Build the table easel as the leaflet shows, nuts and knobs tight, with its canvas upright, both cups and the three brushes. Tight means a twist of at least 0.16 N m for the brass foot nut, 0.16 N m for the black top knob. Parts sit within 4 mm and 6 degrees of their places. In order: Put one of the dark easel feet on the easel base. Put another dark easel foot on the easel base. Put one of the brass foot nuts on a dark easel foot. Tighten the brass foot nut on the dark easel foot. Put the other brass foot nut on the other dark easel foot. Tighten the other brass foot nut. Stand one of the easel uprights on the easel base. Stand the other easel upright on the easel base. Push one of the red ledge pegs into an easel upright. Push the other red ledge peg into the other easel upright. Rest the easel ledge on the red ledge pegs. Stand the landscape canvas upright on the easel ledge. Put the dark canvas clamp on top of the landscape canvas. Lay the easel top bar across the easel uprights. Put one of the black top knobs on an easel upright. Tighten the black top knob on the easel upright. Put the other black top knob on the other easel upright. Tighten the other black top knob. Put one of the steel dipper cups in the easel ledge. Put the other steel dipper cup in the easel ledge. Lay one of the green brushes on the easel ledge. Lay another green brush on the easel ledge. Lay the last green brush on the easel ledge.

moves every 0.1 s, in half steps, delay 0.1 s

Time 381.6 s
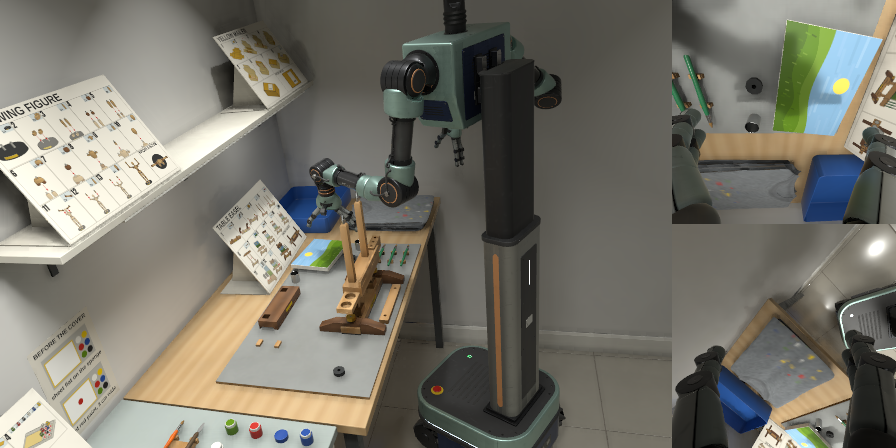C525 R584689779484596523545528415126t500424645i512574647m488574647e669631739 L461715694500599514405496532126t500592634i512409636m488409636e519658631

L439552511483510501500
L455550506487508501500
L478532501
L495510498
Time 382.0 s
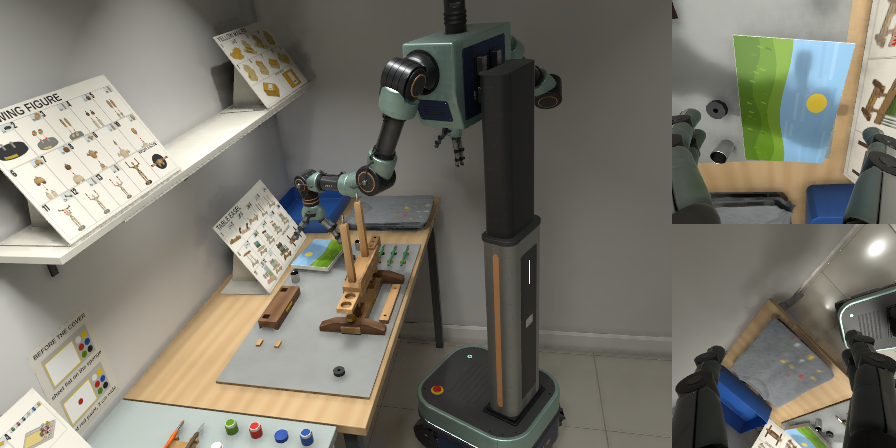C525 R584689779484596523545528415126t500424645i512574647m488574647e669631739 L447727697501600501408501540126t500592634i512409636m488409636e505652644

hold
hold
hold
hold
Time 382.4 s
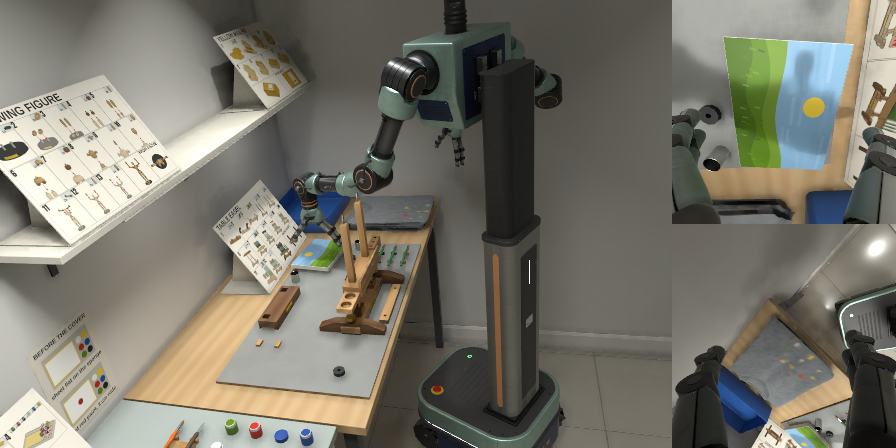C525 R584689779484596523545528415126t500424645i512574647m488574647e669631739 L446728697501600500408500540126t500592634i512409636m488409636e504651645

hold
hold
hold
hold
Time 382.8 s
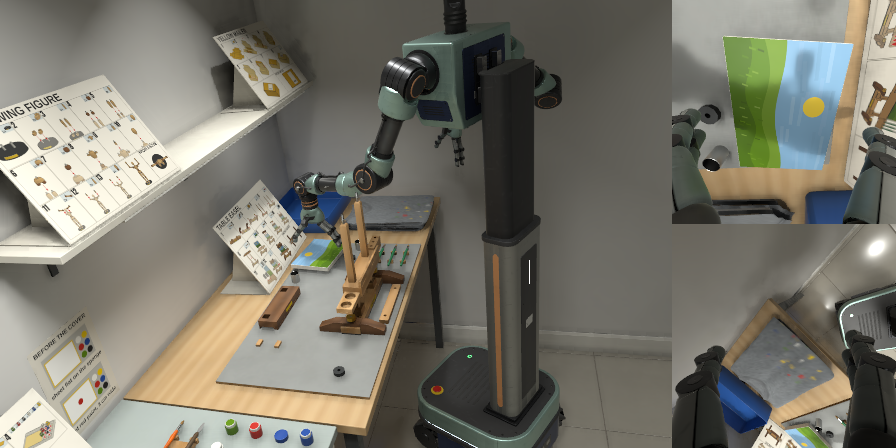C525 R584689779484596523545528415126t500424645i512574647m488574647e669631739 L446728697501600500408500540126t500592634i512409636m488409636e504651645

L499518498
L497540499
L497548499498500501500
L499546498
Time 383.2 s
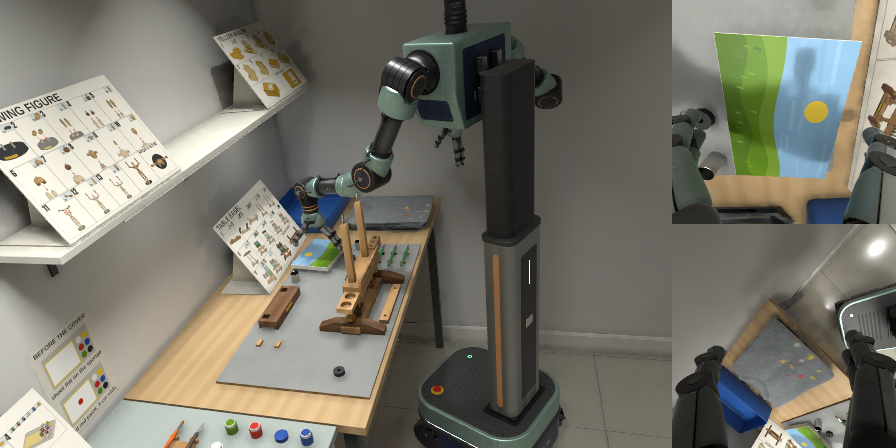C525 R584689779484596523545528415126t500424645i512574647m488574647e669631739 L446734697501600500408501540126t500592634i512409636m488409636e503651647

L502538499
L501526497
L501512497
hold
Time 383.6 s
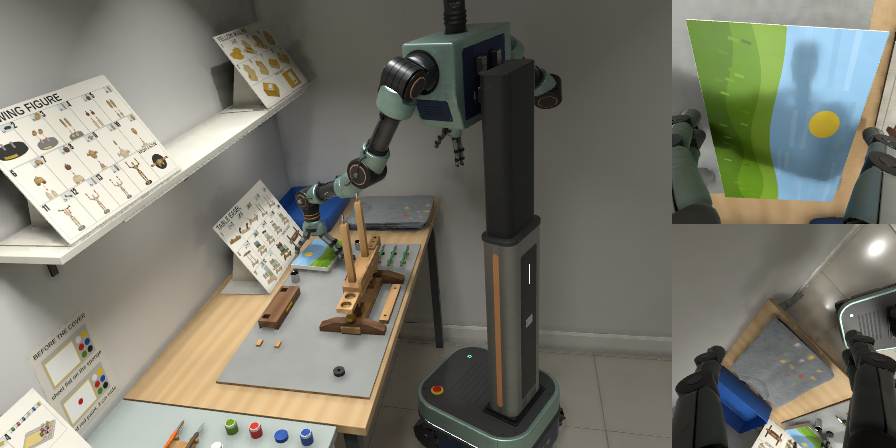C525 R584689779484596523545528415126t500424645i512574647m488574647e669631739 L446741697501600499408501540126t500592634i512409636m488409636e500648650

hold
Lt500496503i500506504m500505503
Lt500488509i500514509m500513509
Lt500488508
Lt500489507i500507505m500511507
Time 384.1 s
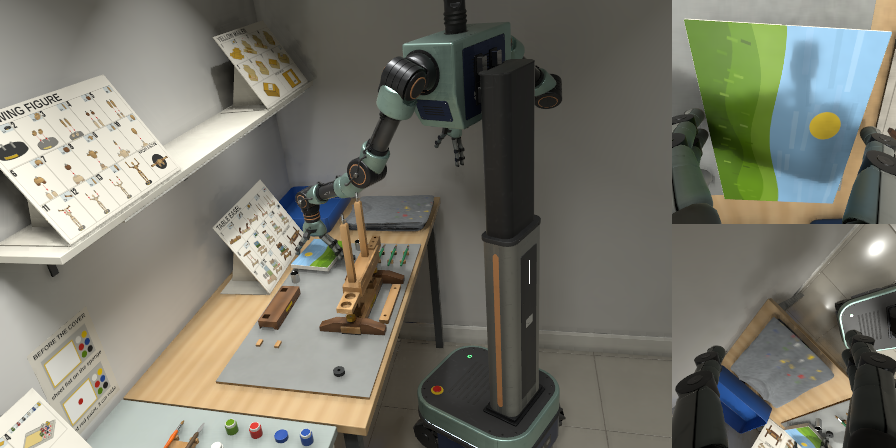C525 R584689779484596523545528415126t500424645i512574647m488574647e669631739 L446741697500600499408501540126t500586639i512416641m488415640e500648650

Lt500495502i500503501m500501500
Lt500487505i500511503m500508502
Lt500477508i500518506m500515505
Lt500477508i500519507m500516506
Lt500476509i500520508m500518507
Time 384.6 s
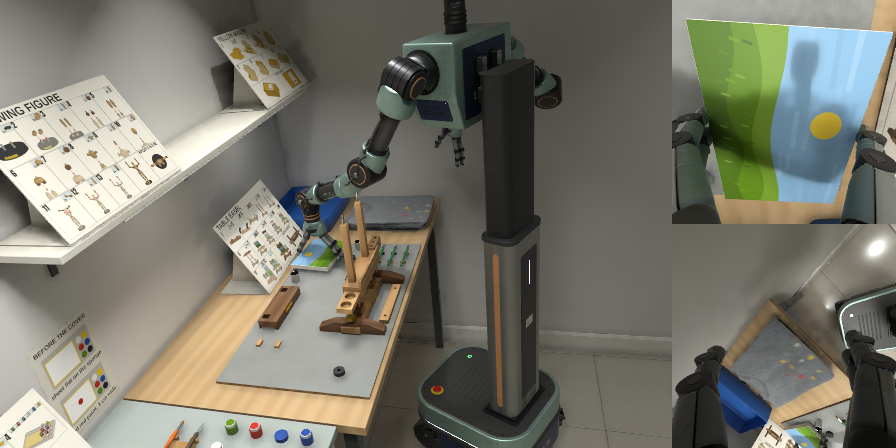C525 R584689779484596523545528415126t500424645i512574647m488574647e669631739 L446741697500600499408500540126t500582641i512418642m488418641e500648650

Lt500477508
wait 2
L501474497
L500448500502500499500
L504424514507498497500
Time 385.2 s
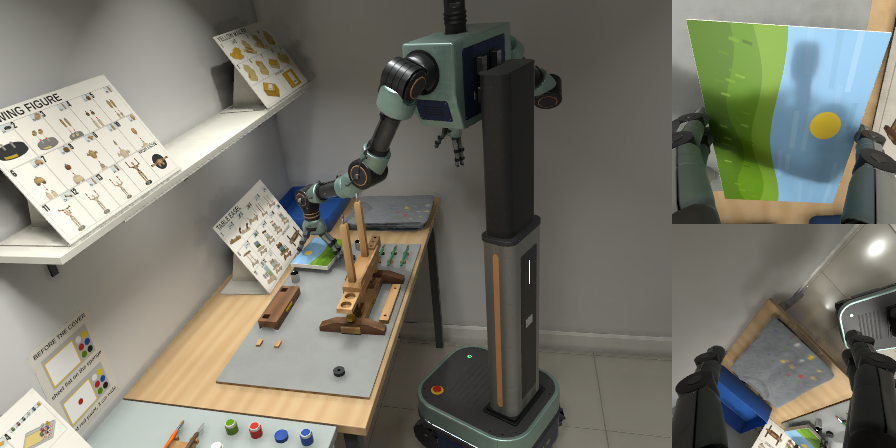C525 R584690779484596523545528415126t500424645i512574647m488574647e669631739 L446738697500600499408501540126t500582641i512418642m488418641e501649649

L510416528514492492500
L516418547519486488500
L520424561523484483500
L521430569527482482500
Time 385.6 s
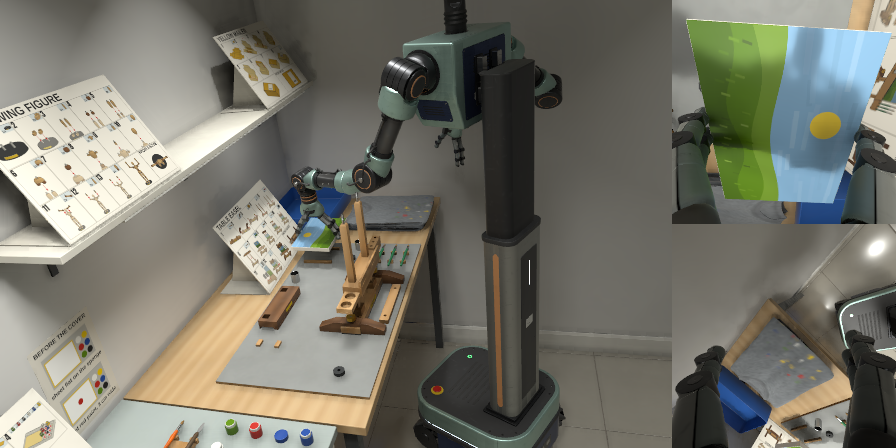C525 R584689779484596523545528415126t500424645i512574647m488574647e669631739 L448722705506599510406502534126t500582641i512418642m488418641e503651646

L522428571527480482500
L522428567527482482500
L524422566529482481500
L525422563528484479500
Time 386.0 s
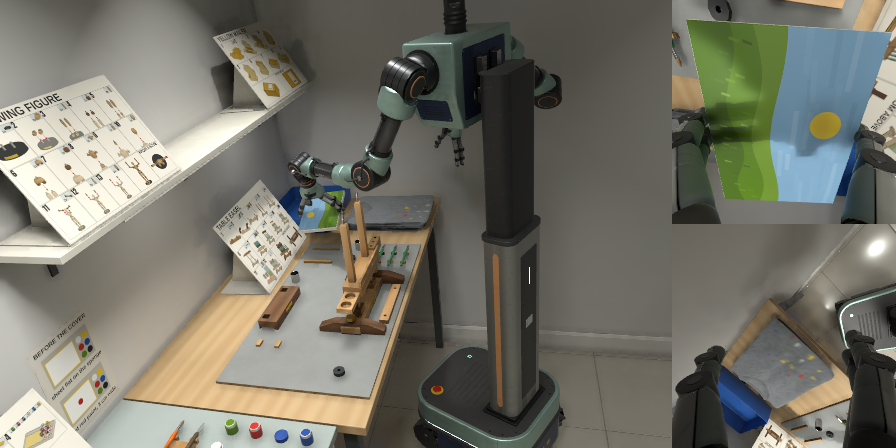C525 R584689779484596523545528415126t500424645i512574647m488574647e669631739 L454705722517593534403511520126t500582641i512418642m488418641e503650648

L526420561525486478500
L525420557525486478500
L525416557527486477500t500478508i500521508
L525416552526488476500
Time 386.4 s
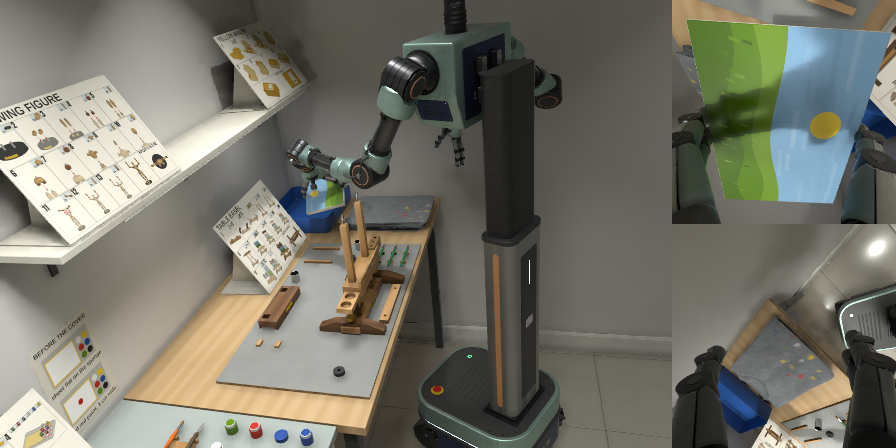C525 R584689779484596523545528415126t500424645i512574647m488574647e669631739 L459690734525583550403521514126t500582641i512418642m488418641e502649650

L526412550526490474500
L527410547524492474500
L528410545524492474500
L528410540525494472500
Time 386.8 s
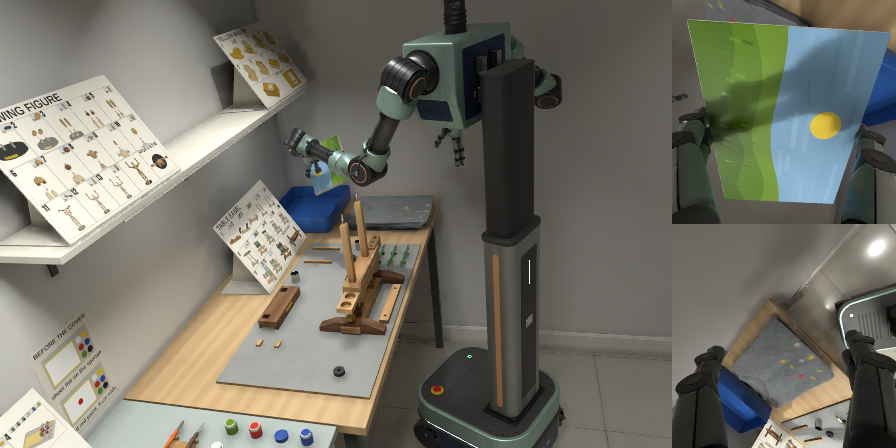C525 R584689779484596523545528415126t500424645i512574647m488574647e669631739 L465669747536565567408538512126t500582641i512418642m488418641e501647654

L528408536524496470500
L528406529522498471500
L530408524522498471500
L531408521523500468500
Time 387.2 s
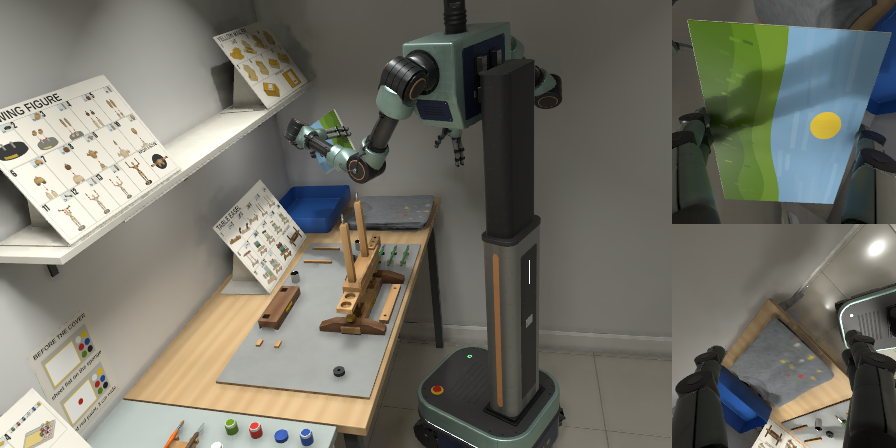C525 R584689779484596523545528415126t500424645i512574647m488574647e669631739 L471651754545547576417553516126t500582641i512418642m488418641e500646656

L530410515521502469500
L531408511521504469500
L531412506521506469500
L530412500521510469500
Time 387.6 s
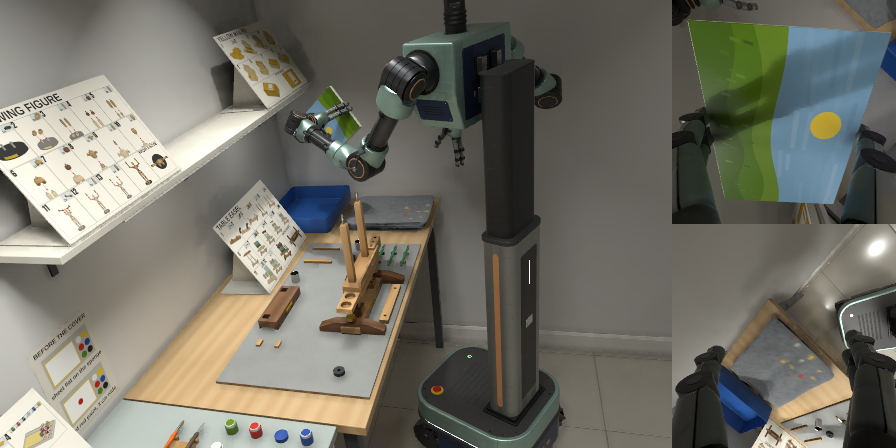C525 R584689779484596523545528415126t500424645i512574647m488574647e669631739 L477632758554523581431567527126t500582641i512418642m488418641e500645658

L530416494520510472500
L529418487518512471500
L530420483518514471500
L531420480518516471500
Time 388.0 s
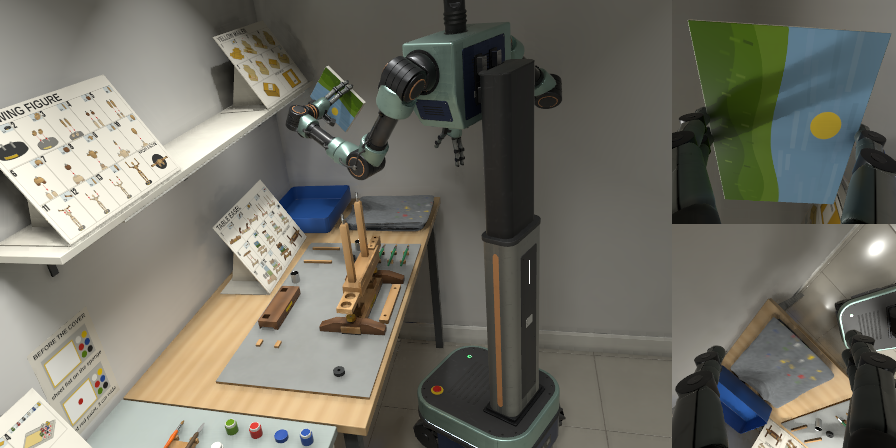C525 R584689779484596523545528415126t500424645i512574647m488574647e669631739 L484614757563499578450576541126t500582641i512418642m488418641e500644659

L530424478519516472500
L526432480516514476500
L521444482513512479500
L512466488508508488500
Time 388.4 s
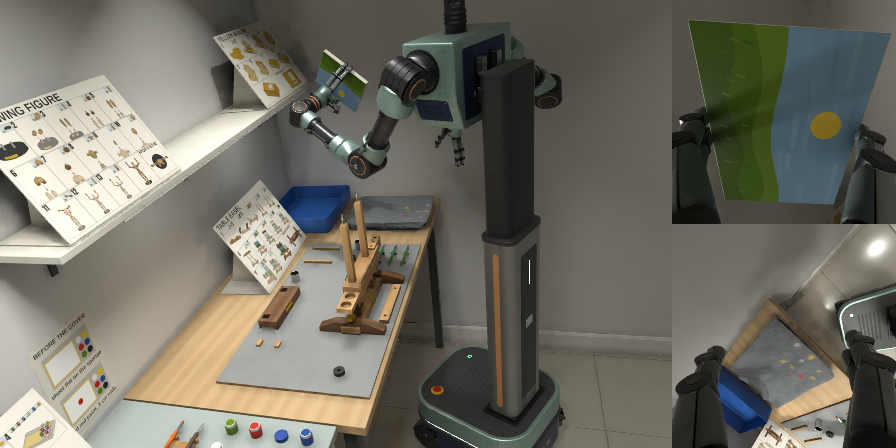C525 R584689779484596523545528415126t500424645i512574647m488574647e669631739 L490599753569478570469578555126t500582641i512418642m488418641e501644661

hold
L501496497502500499500
hold
L500500496
